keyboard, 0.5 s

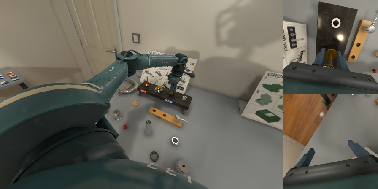R 494 141 -47, 0 100 1, -31 -1 95, 110. L 210 406 524, 1 100 0, -59 0 -81, 36. Base. Head 47 40. Camera 534, 0 64 76, 100 0 0

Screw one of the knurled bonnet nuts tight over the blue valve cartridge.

L> s1 e57 x8
